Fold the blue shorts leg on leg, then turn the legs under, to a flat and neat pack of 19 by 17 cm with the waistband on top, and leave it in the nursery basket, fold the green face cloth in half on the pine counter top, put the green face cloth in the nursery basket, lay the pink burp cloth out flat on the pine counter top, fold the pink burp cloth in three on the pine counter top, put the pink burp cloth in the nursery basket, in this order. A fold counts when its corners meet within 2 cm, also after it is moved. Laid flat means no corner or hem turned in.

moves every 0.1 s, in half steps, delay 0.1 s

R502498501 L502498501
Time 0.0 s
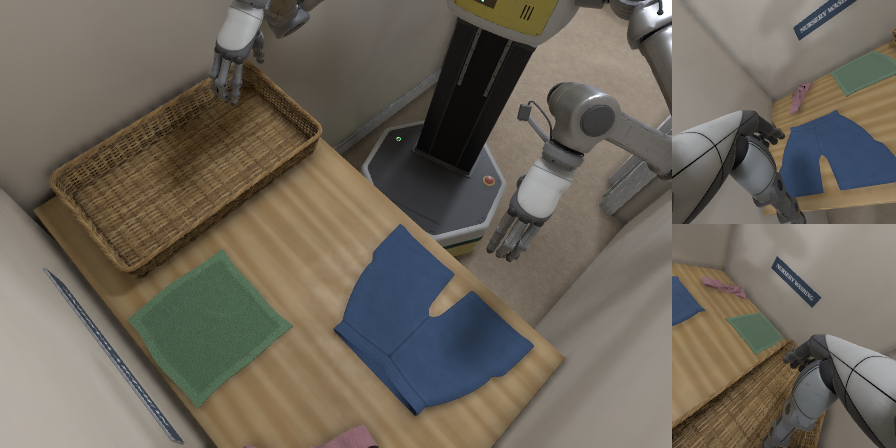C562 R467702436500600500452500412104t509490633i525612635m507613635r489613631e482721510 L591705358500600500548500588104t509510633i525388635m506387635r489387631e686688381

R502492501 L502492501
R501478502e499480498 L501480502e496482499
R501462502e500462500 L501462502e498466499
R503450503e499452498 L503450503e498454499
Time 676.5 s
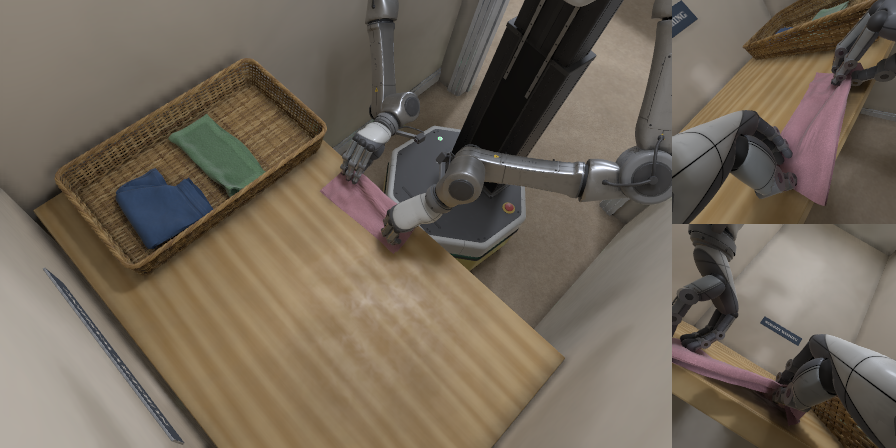C562 R527769422454561436458421455000t517541636i526554636m508554637r489552632e547716540 L555772388509599505596490527021t515468635i525430635m507431635r489430631e661700384

R504498507t503522492
Rt503522492 L501500504
Rt503522492 Lm499499500
Rt503522492
Rt503522492 Li500501501
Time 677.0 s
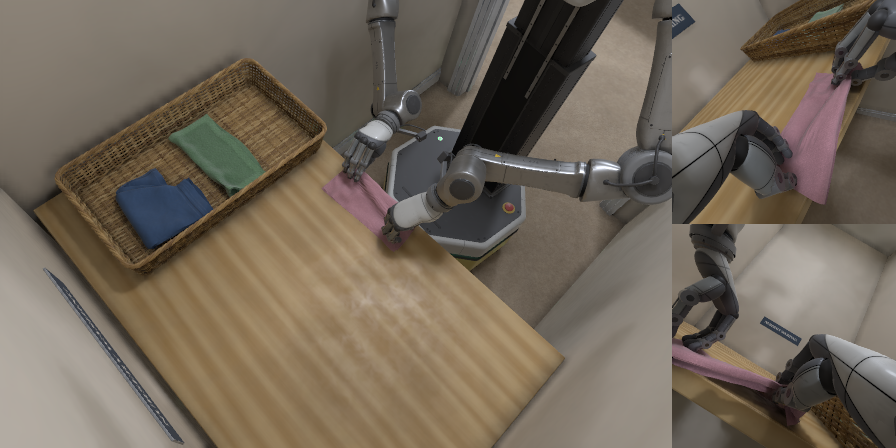C562 R528769423454561436458421455000t517541636i526554636m508554637r489552632e547716541 L556772389509599505596490525021t515468635i525430635m506431635r489430631e662700384

Rt503522492
Rt503522492
Rt503522492
R503500503t503522492 L503500503
Rt503522492 L506500507i500499499m501500500
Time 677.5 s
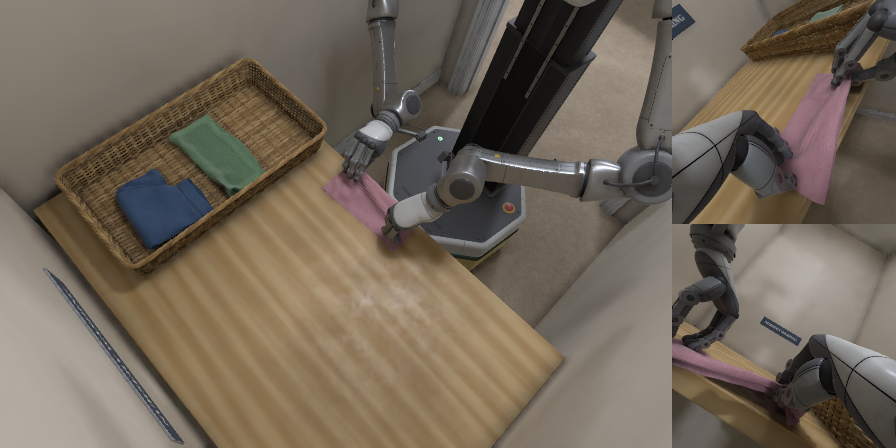C562 R528769423454561436458421455000t517541636i526554636m508554637r489552632e547716541 L556772389509599505596490525021t515468635i525431636m506430635r489430631e662700384

R505498505t503522492 L509500510
R505496505t503522492 L511500509
R506498507t503522492 L511500509
R506498507t503522492 L509500510
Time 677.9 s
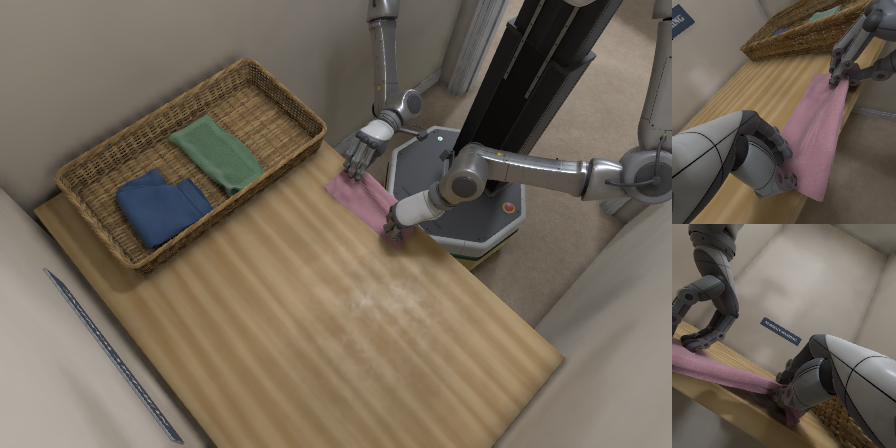C562 R529769424454561436458421455000t517541636i526554636m508554637r489552632e547716542 L557772390509599505596490525021t515468635i525430635m507430635r489430631e663700384

Rt503522492 L507500509m499500500
Rt503522492
R501500502t503522492
Rt503522492
Rt503522492 Lm500500501
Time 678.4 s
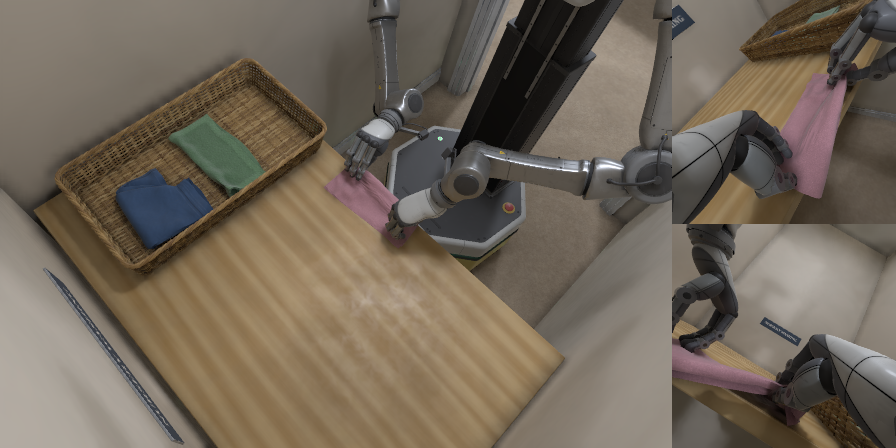C562 R529769424454561436458421455000t517541636i526554636m508554637r489552632e548716542 L558772391509599505596490525021t515468635i525431635m506430635r489430631e664701385

Rt503522492 L502492501500496500500t499503500i499496501m500497501r500497500
Rt503522492 L502480499501490502500t499507500i499492501m500492501r500494500e501496496
Rt503522492 L500472500501486504500t498510499i500490500m500489500r500491500e504500499
Rt503522492 L501472502499482504500t498511499i501490499m500490499r500490500
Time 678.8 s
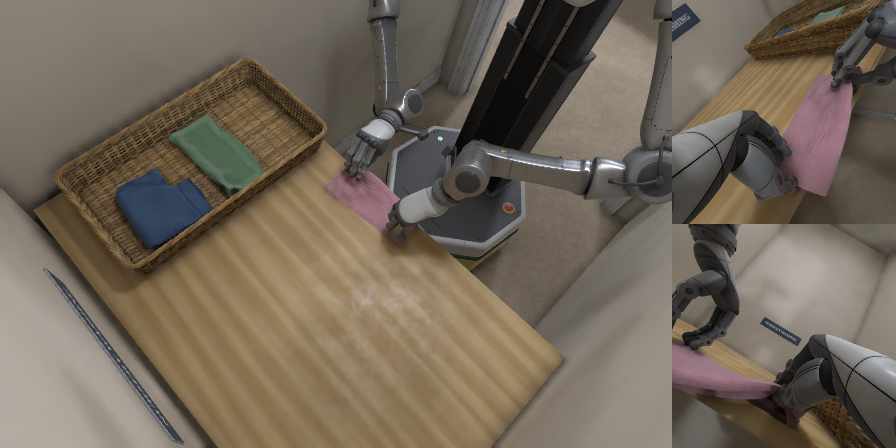C562 R529769424454561436458421455000t517541636i526554636m508554637r489552632e548716542 L558769391508600506595491530031t515473635i524425636m506425636r489425631e665701385

Rt503522492 L503476503497478505500t498511499i501490499m500490499r500489500
Rt503522492 L504480507498476507500t498510500i500490500m500490500r500489500
Rt503522492 L505484509494474510500t499508500i500492500m500492500r500492500
Rt503522492 L508486512493474512500
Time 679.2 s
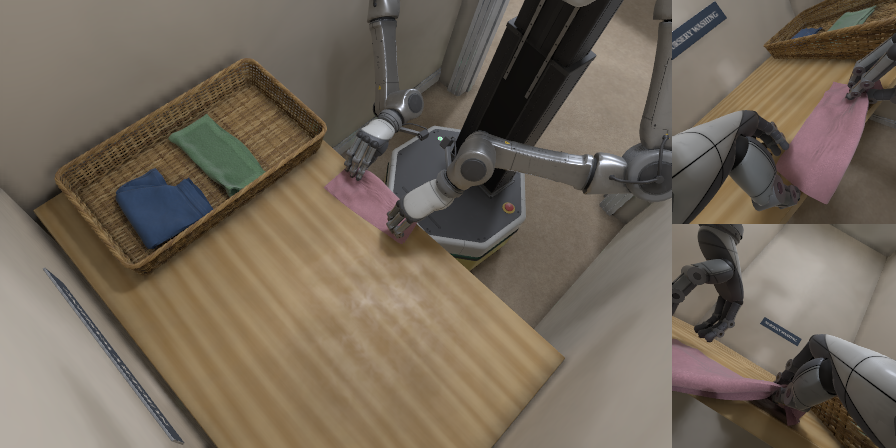C562 R529769424454561436458421455000t517541636i526554636m508554637r489552632e548717542 L559765392502600506589495545058t513486634i525412635m506412635r489411632e667704388

Rt503522492 L510488514491478513500
Rt503522492 L511492516490484515500
Rt503522492 L509496518486488518500
Rt503522492 L512498520485490521500
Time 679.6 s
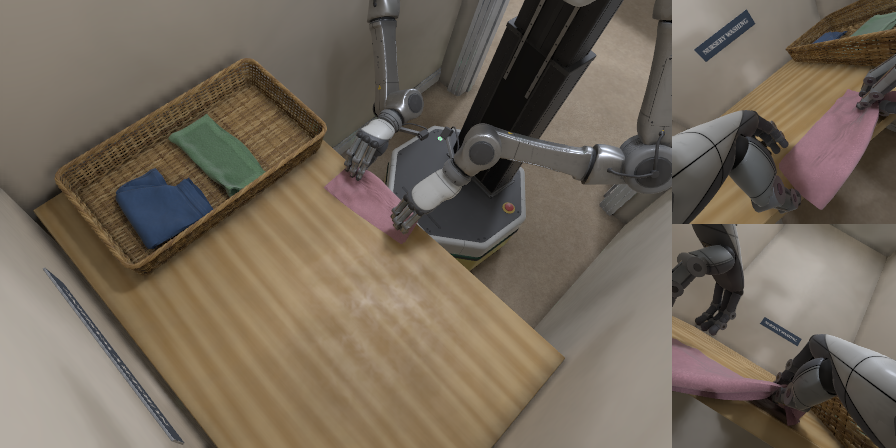C562 R529769424454561436458421455000t517541636i526554636m508554637r489552632e548716542 L560763394491600499581508558064t512489634i525409635m506409635r489409631e672710397

Rt503522492 L513500523484494525500
Rt503522492 L513500523481496528500e541522559
Rt503522492 L513500525481496530500e540522564
Rt503522492 L512502528481496530500e538522568
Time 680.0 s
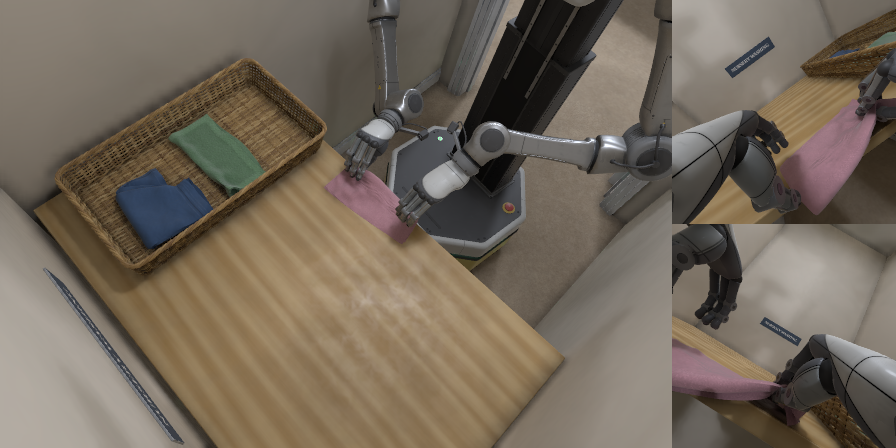C562 R529769424454561436458421455000t517541636i526554636m508554637r489552632e548716542 L562762397474595485575530559064t512489634i525409635m506409635r489409631e680716409

Rt503522492 L508504529481498530500
Rt503522492 L504504528481500528500
Rt503522492 L502508531481504528500
Rt503522492 L498510532483506528500
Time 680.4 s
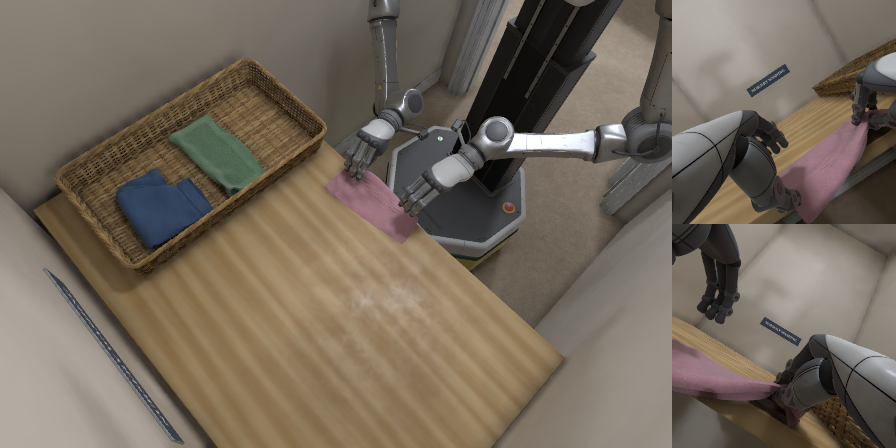C562 R529769424454561436458421455000t517541636i526554636m508554637r489552632e548716542 L562762402455585472565552555064t512489634i525409635m506409635r489409631e687720423

Rt503522492 L495512533484510525500
Rt503522492 L492514531486510523500
Rt503522492 L489516528489512522500
Rt503522492 L487516522493514519500
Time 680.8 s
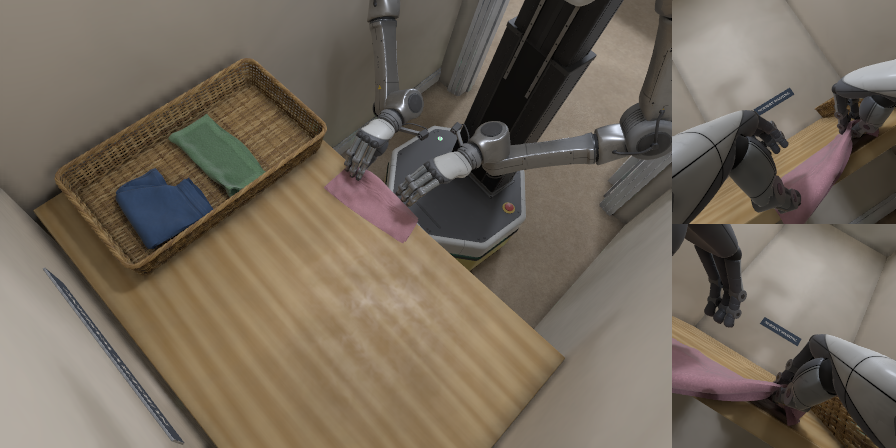C562 R529769424454561436458421455000t517541636i526554636m508554637r489552632e548716542 L560764409439572466557569544064t512489634i525409635m506409635r489409631e688721427

Rt503522492 L488522518495516514500
Rt503522492 L487528514495518512500
Rt503522492 L487532512494518510500
Rt503522492 L489532511496516507500
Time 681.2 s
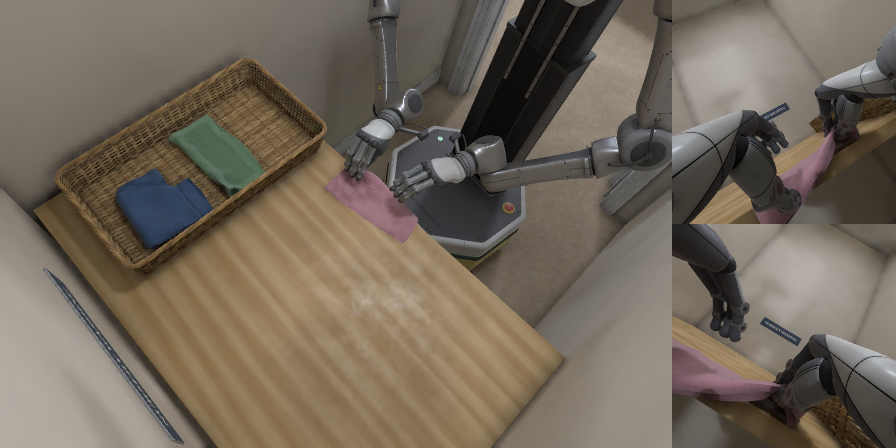C562 R529769424454561436458421455000t517541636i526554636m508554637r489552632e548716542 L557769412428563470554577534064t512489634i525409635m506409635r489409631e682719418

Rt503522492 L492524508499512504500
Rt503522492 L497512505
Rt503522492
Rt503522492
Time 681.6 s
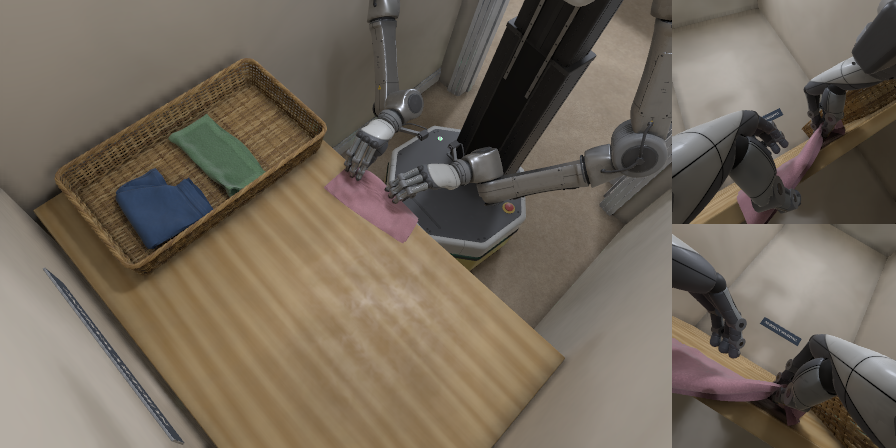C562 R529769424454561436458421455000t517541636i526554636m508554637r489552632e548716542 L555774413425561475553579530064t512489634i525409635m506409635r489409631e676718413

Rt503522492
Rt503522492 L499500502499502498500
Rt503522492 L495502504
Rt503522492 L490502503498504501500
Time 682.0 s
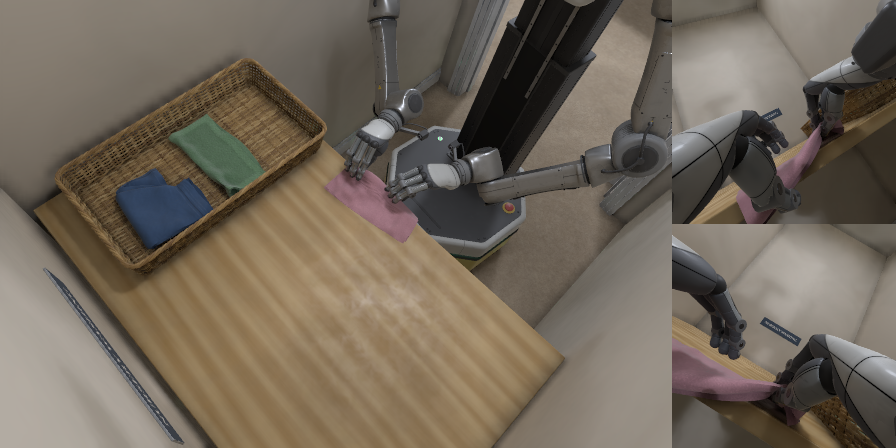C562 R529769424454561436458421455000t517541636i526554636m508554637r489552632e548716542 L555774414425561475554579529064t512489634i525409635m506409635r489409631e676718413

Rt503522492 L487502504498506501500
Rt503522492 L486504502500506500500
Rt503522492 L485502500502504499500
Rt503522492 L483500498500506500500
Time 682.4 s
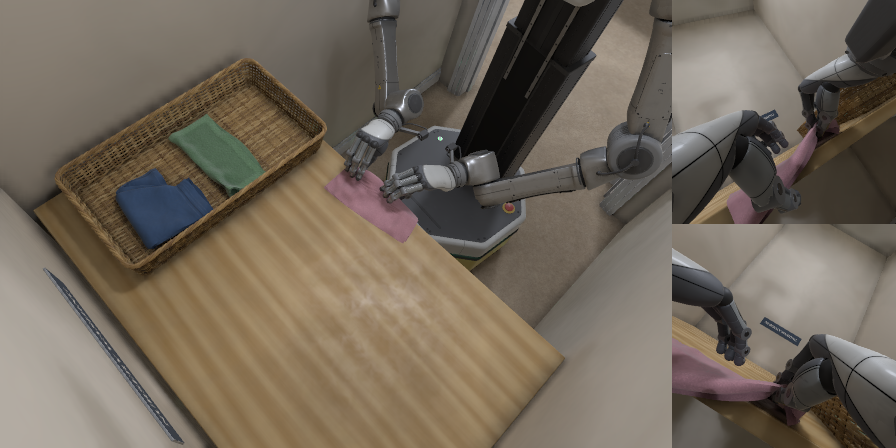C562 R529769424454561436458421455000t517541636i526554636m508554637r489552632e548716542 L552775414424561478555579527064t512489634i525409635m506409635r489409631e673718411

Rt503522492 L481500499500506500500
Rt503522492 L482500497500506500500
Rt503522492 L482498495
Rt503522492 L486494494500502500500
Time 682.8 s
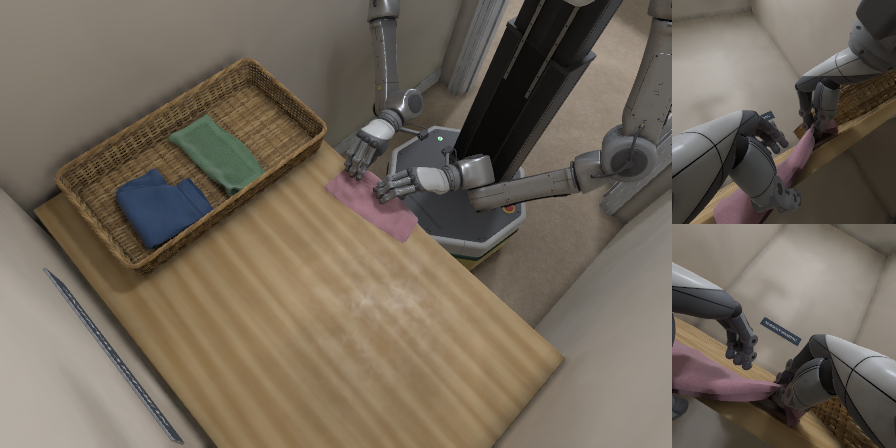C562 R529769424454561436458421455000t517541636i526554636m508554637r489552632e548716542 L548775413423561481556579525064t512489634i525409635m506409635r489409631e669717409

Rt503522492 L490482494
Rt503522492 L498476494
Rt503522492 L506476492500498500500
Rt503522492 L510480491500494500500
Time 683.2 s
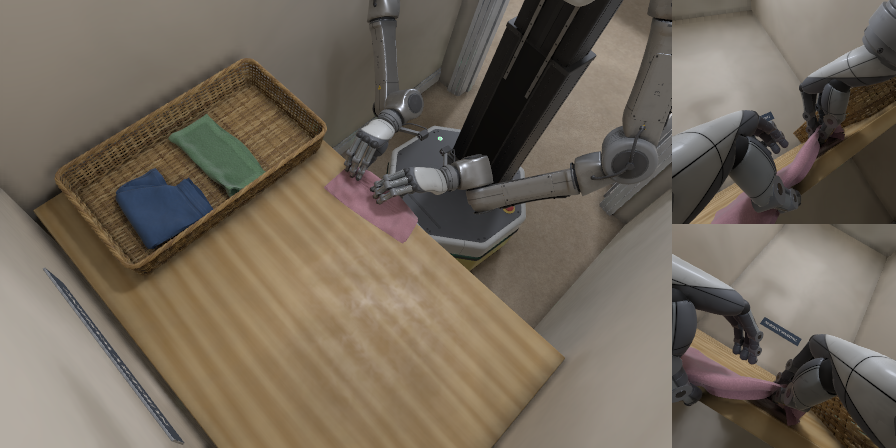C562 R529769424454561436458421455000t517541636i526554636m508554637r489552632e548716542 L546772412423561481556579525064t512489634i525409635m506409635r489409631e668716407

Rt503522492 L510484491500492500500
Rt503522492 L510490491498492501500
Rt503522492 L510492491498490501500
Rt503522492 L510492491501490502500
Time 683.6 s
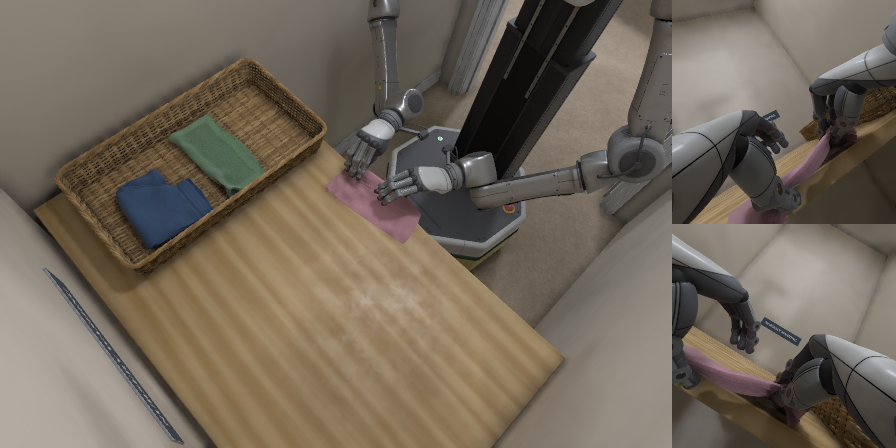C562 R529769424454561436458421455000t517541636i526554636m508554637r489552632e548716542 L548770409424561477555579528064t512489634i525409635m506409635r489409631e672716408

Rt503522492 L512494490500490500500
Rt503522492 L512496490500492500500
Rt503522492 L510496493498492501500
Rt503522492 L509496493498492501500
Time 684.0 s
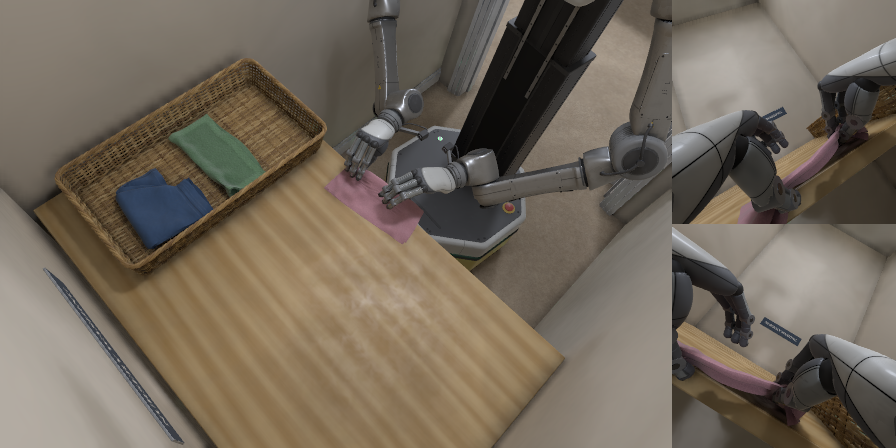C562 R529769424454561436458421455000t517541636i526554636m508554637r489552632e548716542 L550769407426561472553579531064t512489634i525409635m506409635r489409631e675717410

Rt503522492 L509496493498492501500
Rt503522492 L510496491500492500500
Rt503522492 L510496493499492498500
Rt503522492 L509498493498492499500
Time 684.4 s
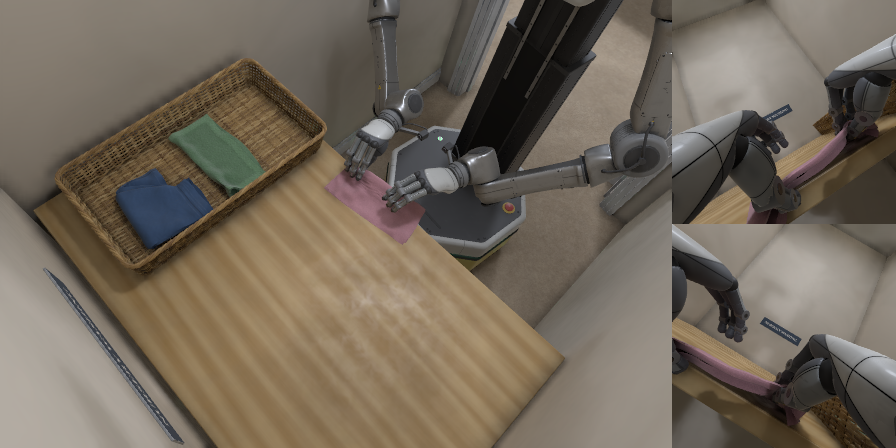C562 R529769424454561436458421455000t517541636i526554636m508554637r489552632e548716542 L552768404428561467551579534064t512489634i525409635m506409635r489409631e676718413

Rt503522492 L509498493498492501500
Rt503522492 L507498494498492501500
Rt503522492 L507498496498494499500
Rt503522492 L507498496499494498500
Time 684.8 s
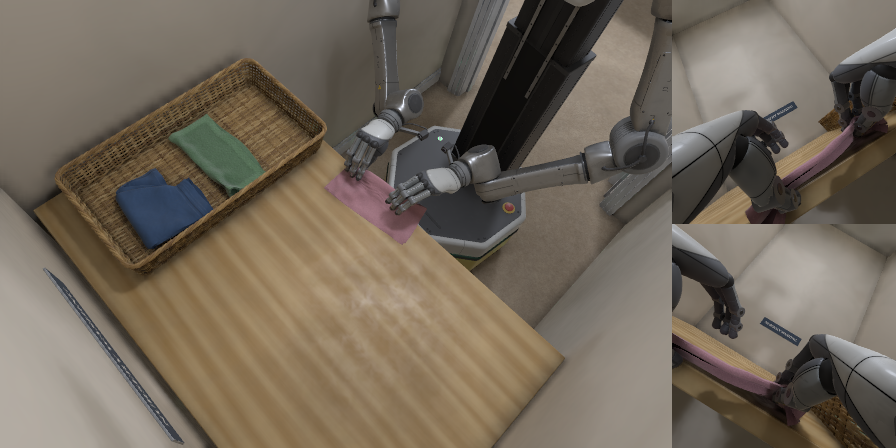C562 R529769424454561436458421455000t517541636i526554636m508554637r489552632e548716542 L554768403430561463550579536064t512489634i525409635m506409635r489409631e677719415

Rt503522492 L507498494500494500500
Rt503522492 L507498494498494501500
Rt503522492 L507498496
Rt503522492 L504498499499498498500
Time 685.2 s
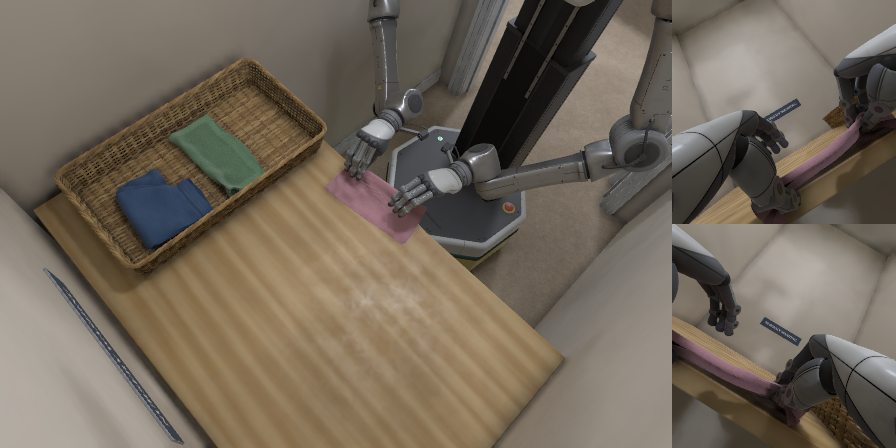C562 R529769424454561436458421455000t517541636i526554636m508554637r489552632e548716542 L555768401432561460549579537064t512489634i525409635m506409635r489409631e678720417

Rt503522492 L502498499500498500500
Rt503522492
Rt503522492
Rt503522492
Rt503522492 L501498504t501495500i500504500m500503500r500503500
Rt503522492 L503500503t501494500i500506500m500505500r500505500
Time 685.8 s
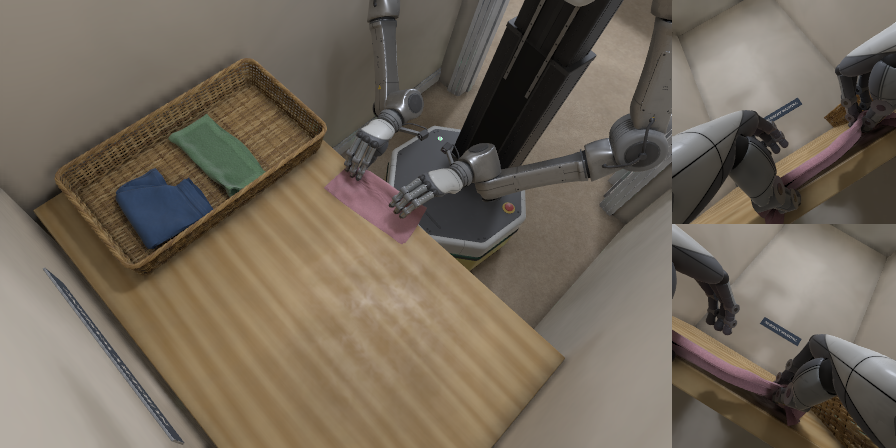C562 R529769424454561436458421455000t517541636i526554636m508554637r489552632e548716542 L555768401432561459548579538064t512489634i525409635m506409635r489409631e679720418

Rt503522492 L503500503t501494500r500505500
Rt503522492 L503500503t501496500i500505500m500505500r500505500
Rt503522492 L504500505t500501500i500505500m500505500r500505500
Rt503522492 L504500505i500505500m500505500r500505500
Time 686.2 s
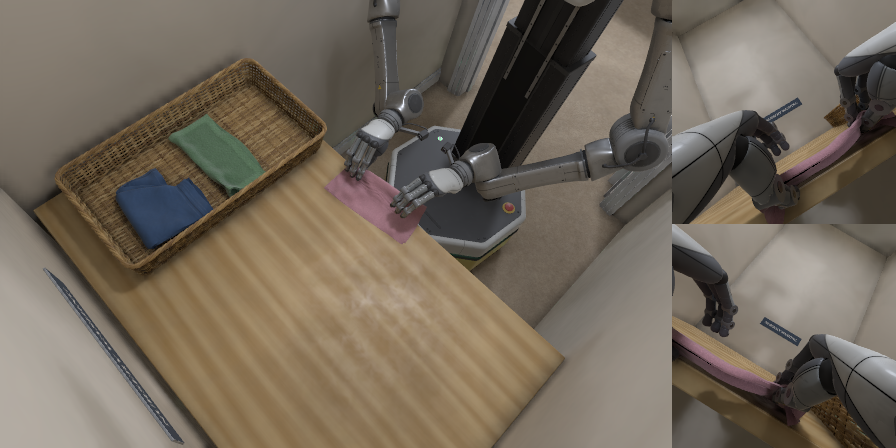C562 R529769424454561436458421455000t517541636i526554636m508554637r489552632e548716542 L556768401432561459548579538052t513483634i525415635m506414635r489414631e679720418

Rt503522492 L503500503i500504500m500505500r500505500
Rt503522492 L505500503i500504500m500505500r500505500
Rt503522492 L505500505i500504500m500505500r500505500
Rt503522492 L504500505i500504500m500505500r500505500
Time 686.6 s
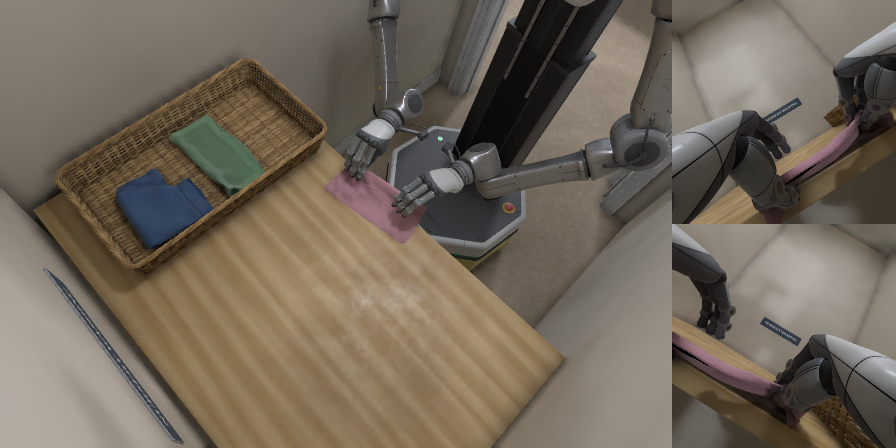C562 R529769424454561436458421455000t517541636i526554636m508554637r489552632e548716542 L556769402432561459548579538048t513485634i525421635m506421635r489421631e679720418

Rt503522492 L503500503i500504500m500505500r500505500
Rt503522492 L503502503i500504500m500505500r500505500
Rt503522492 L505502503i500504500m500505500r500505500
Rt503522492 L505500505i500504500m501505500r500505500
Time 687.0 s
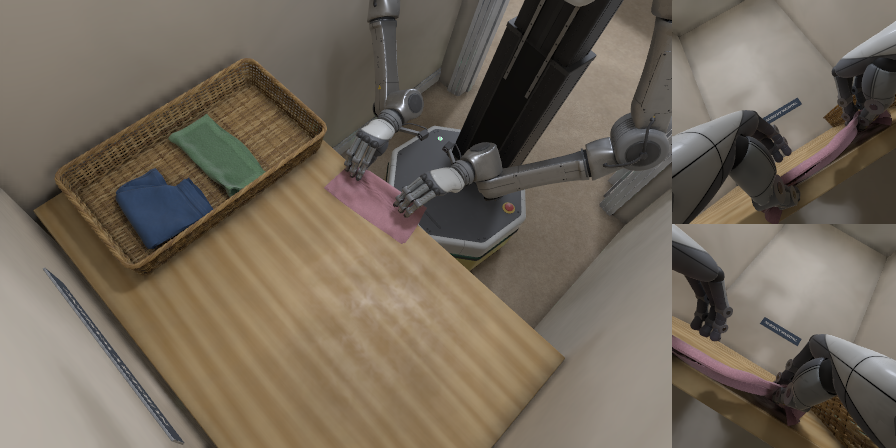C562 R529769424454561436458421455000t517541636i526554636m508554637r489552632e548716542 L557769402432561459548579538042t513485634i525426635m506427635r489428632e679720419

Rt503522492 Li500504500m501505500r500506500
Rt503522492 L503500503i500504500m500505500r500506500
Rt503522492 L503500503i500504500m500505500r500506500
Rt503522492 L504500505i500504500m500505500r500506500
